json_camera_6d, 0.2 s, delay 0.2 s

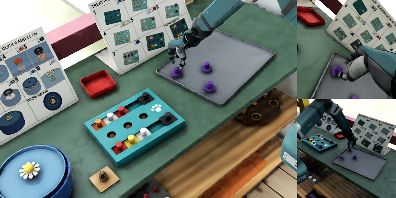R 110 -137 1461, 4 75 66, -57 -52 63, 19, tips 15 23 124, 15 71 125, 7 43 75. Camera 1785, -9 -72 -68
{"arm": {"position": [0.110, -0.137, 1.461], "rotation": [-0.819, 0.399, -0.412, -0.573, -0.522, 0.632], "gripper": 0.019, "thumb": [0.015, 0.023, 0.124], "index": [0.015, 0.071, 0.125], "middle": [0.007, 0.043, 0.075]}}

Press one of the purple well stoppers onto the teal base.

{"arm": {"position": [0.112, -0.118, 1.469], "rotation": [-0.814, 0.404, -0.418, -0.580, -0.518, 0.629], "gripper": 0.019, "thumb": [0.015, 0.023, 0.124], "index": [0.015, 0.071, 0.125], "middle": [0.007, 0.043, 0.075]}}
